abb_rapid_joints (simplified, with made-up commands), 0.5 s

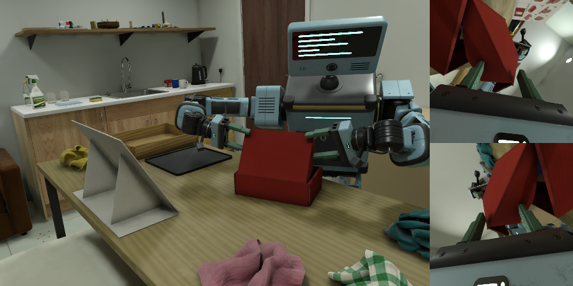R joints -37 107 71 101 -11 60 27, 502 -249 171, 6 97 -25, -37 -21 -90, 68. L joints 103 24 -52 85 126 -66 57, 540 -24 173, -23 -94 -24, 29 -30 91, 68. Torso joints 289. Base. Camera 1561 56 475, -90 -35 -27, -35 93 -6
T_ROB_R: MoveAbsJ [-37.3,106.6,71.1,101.4,-10.5,60.0,26.6], v10, fine, tool0;
T_ROB_R: g_MoveTo 67.8;
T_ROB_L: MoveAbsJ [102.5,24.3,-51.7,85.5,125.7,-66.3,56.8], v10, fine, tool0;
T_ROB_L: g_MoveTo 68.1;
Set_torso [288.8];
Set_base [0.0,0.0,0.0];

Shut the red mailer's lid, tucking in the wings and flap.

T_ROB_R: MoveAbsJ [-39.9,99.0,70.7,112.4,-14.9,50.7,6.2], v100, fine, tool0;
T_ROB_L: MoveAbsJ [94.4,29.1,-49.6,99.1,116.6,-58.7,42.9], v150, fine, tool0;
T_ROB_L: g_MoveTo 68.2;
